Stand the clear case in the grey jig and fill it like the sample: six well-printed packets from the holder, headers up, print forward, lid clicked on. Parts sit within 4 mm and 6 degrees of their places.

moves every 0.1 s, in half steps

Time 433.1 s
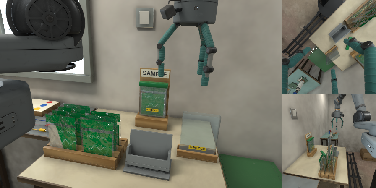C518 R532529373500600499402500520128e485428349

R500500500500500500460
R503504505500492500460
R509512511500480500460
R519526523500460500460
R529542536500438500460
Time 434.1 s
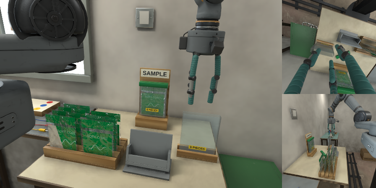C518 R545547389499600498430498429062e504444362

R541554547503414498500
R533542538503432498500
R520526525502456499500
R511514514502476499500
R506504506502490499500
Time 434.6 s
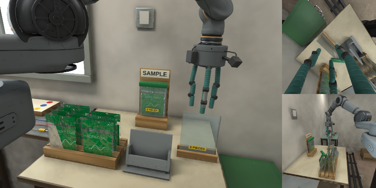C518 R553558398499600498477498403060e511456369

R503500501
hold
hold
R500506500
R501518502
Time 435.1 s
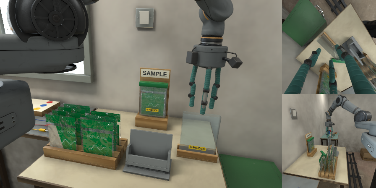C518 R553559398499600499478499402060e511456369

R503536501502502499500
R503550501
R503550501
R503538501501500497500
R501520502
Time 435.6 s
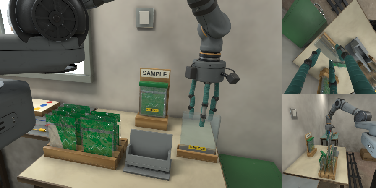C518 R554570398500600500477500403060e514461370

R498506501
R500500500
R500500500500500500467
hold
hold
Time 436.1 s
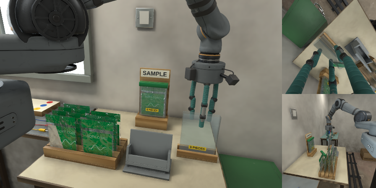C518 R554570398500600500477500403048e514462371

hold
hold
hold
hold
hold
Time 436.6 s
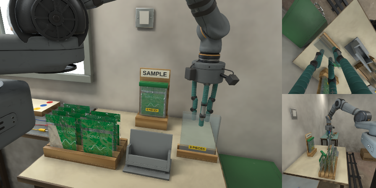C518 R553570398500600500477500403036e514462371

R500484500
R500466500
R499438498
R497414499
R489402497498500501500
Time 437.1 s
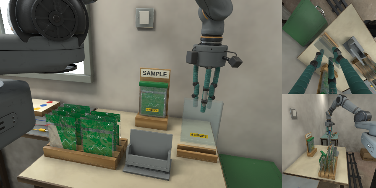C518 R553558398501600500477500403036e511455368

R476402499494500501500
R452416495490500504500
R427436493486500504500
R409462491482500504500
R398482491480498506500
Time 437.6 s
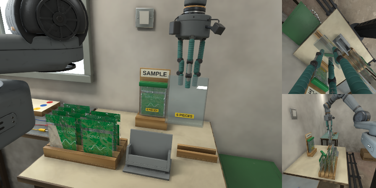C518 R536537396499599489478489403036e498442368

R394496489480498506500
R398504488480500506500
R412520487483500506500
R430540487487500506500
R459556488492500503500
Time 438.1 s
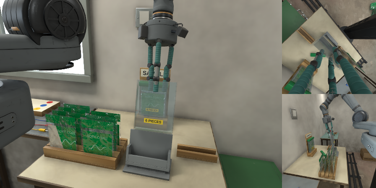C518 R513543394495597475479475406036e486438373

R483562492497500502500
R494554494
R499538494
R500520496
hold
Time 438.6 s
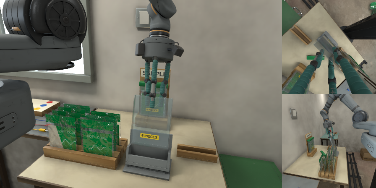C518 R511554392494596474479474406036e489442377

hold
R501498502
R501500502
R499506503
R499514503
R499524498
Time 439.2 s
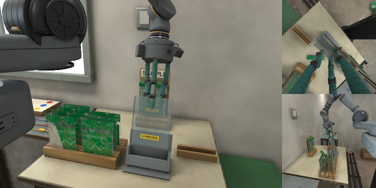C518 R511555392494597474479474406036e489443378

R497532492
R498540489
R497542488
R498538489
R497530492
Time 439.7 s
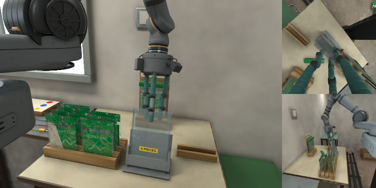C518 R511566390494596474479474406036e493447381

R500516496
hold
hold
R500500500
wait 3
R500500500500500500514
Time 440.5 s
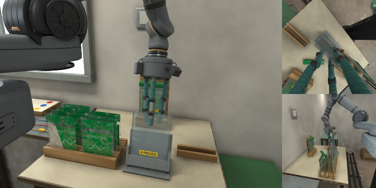C518 R511568389494596474479474406036e493448381

hold
hold
hold
hold
hold
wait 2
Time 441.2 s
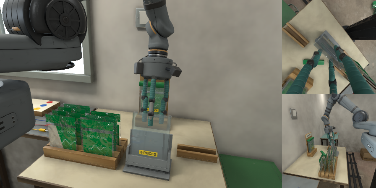C518 R511568389494596474479474406050e493448381

R500486504
R501468509
R497442514
R486426516502500499479
R451446505506500499500
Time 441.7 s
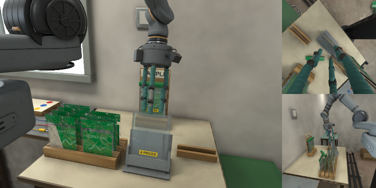C518 R510556392495597475479475406048e488442378

R414476490511500498500
R397492482513500499500
R397496482513500499500
R398498481513500499500
R401500482513500499500
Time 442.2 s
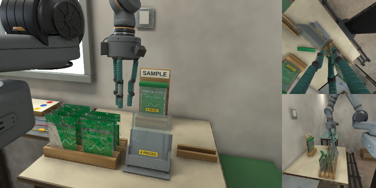C518 R487553389498599486479486403029e471430369

R419508484510500501500e462486477
R439516489507500500500e483498487
R453524489506500501500e494508494
R468544490504500502500e501522521
R481560493e508538540
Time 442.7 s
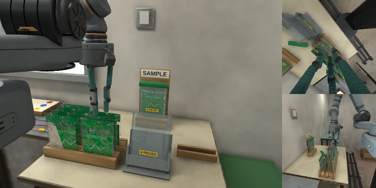C518 R468557386500600495479495402029e464430367

R493554497e511536536
R499540498e508530528
R500520500e505514508
R500506500e503504498
Re502498499
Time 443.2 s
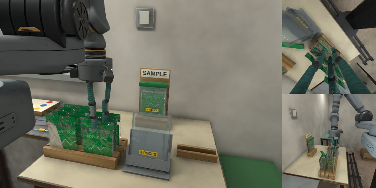C518 R467568385499600495479495402029e466437373

hold
hold
R500502500502502499471
hold
hold
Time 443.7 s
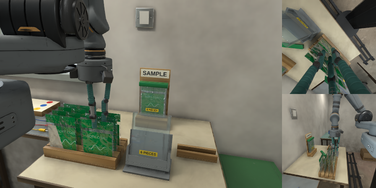C518 R467568385500600496478496403025e466437374

R498500501
hold
hold
hold
hold
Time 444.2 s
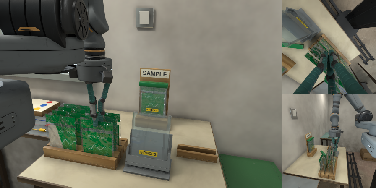C518 R466568385500600496478496403007e465437374

R501484502e502492473
R501466502501500502500e504480450
R500438500e504470427
R499414503e502462405
R500400504e500462406
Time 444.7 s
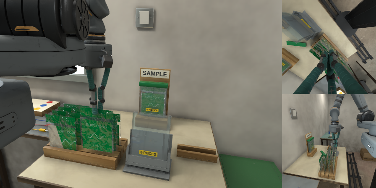C518 R467558385499600496478496403007e466430358

R499396503
R500396504
R503398505
R514402508496500500500
R529410513494500501500
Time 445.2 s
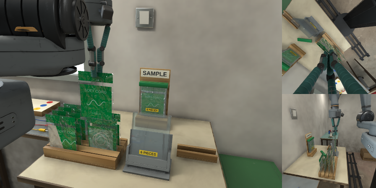C518 R467529387499600497478497403007e465424338

R558440521489500502500
R584472528487500501500
R598494533485500502500
R601504533487500501500
R603506532486500500500
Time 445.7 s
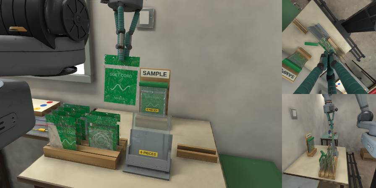C518 R487518393495599486478486403007e473428352

R600506532487498499500
R597510531488498500500
R587516526488500500500
R557524512
R523528500
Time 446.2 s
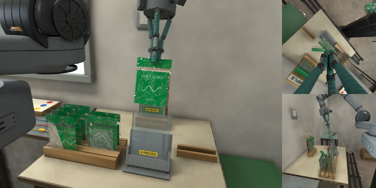C518 R512521401493596474479474406006e486439370

R504518495499498498500
R501506497
hold
hold
hold
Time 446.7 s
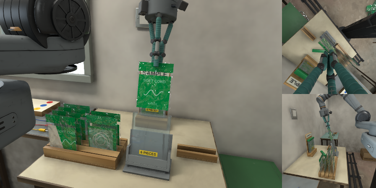C518 R513523400494596474479473406006e487439370

hold
R499508498501502497500
R501518497
R501524494
R499530491
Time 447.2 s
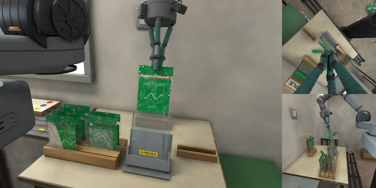C518 R513527399495596474478474406006e487439370

R498544489
R499558487
R498574485e514520500
R498586482e517526501
R497590480502500499500e515528505
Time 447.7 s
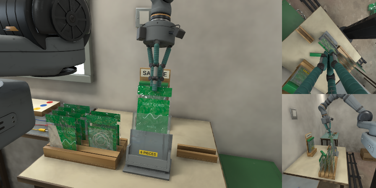C518 R513542396495596473478473406006e490444371

R497584483e514528508
R497564488
R499540491502500499514
R500518496500500500505
hold
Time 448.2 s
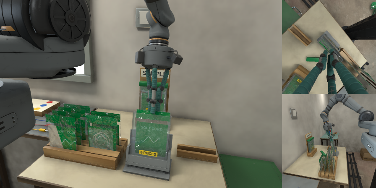C518 R512560392495596474478473406012e493450373

hold
R500500500
hold
hold
hold
R499484506
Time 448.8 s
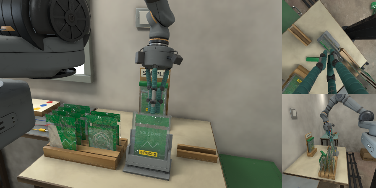C518 R512560392495596474478473406012e493450373

R491470508502500499517
R460470508506500499500
R426476506511500498500
R405484503513500499500
R397492501515500498500
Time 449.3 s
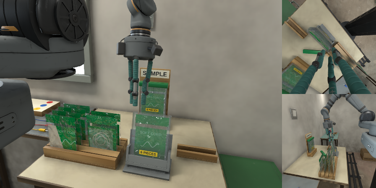C518 R495553394498598483478483404029e483441368

R394496500515500498500
R396500499514500500500
R406512500513500501500e455488481
R422528499510500501500e464504494
R450548499507500500500
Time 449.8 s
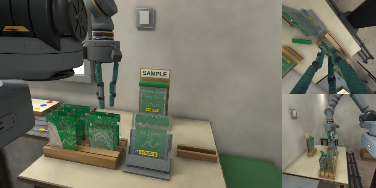C518 R472556394500600494478494403029e469436362

R477562498
R492556498
R499540498
R502520499
R500506500
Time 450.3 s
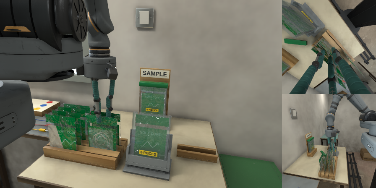C518 R469568394500600495478495403029e467442369

hold
hold
R501500497501498502471
R500500496
R500498496
hold
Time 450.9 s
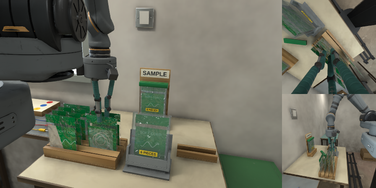C518 R468568393499600496479496402018e468442368

hold
hold
hold
hold
R500486500
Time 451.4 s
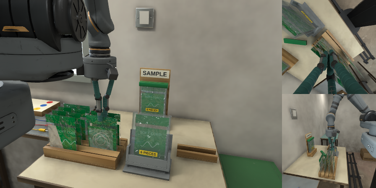C518 R468568393499600496479496402007e468442368

R501464502
R499436503
R499412503
R502400503
R502396503
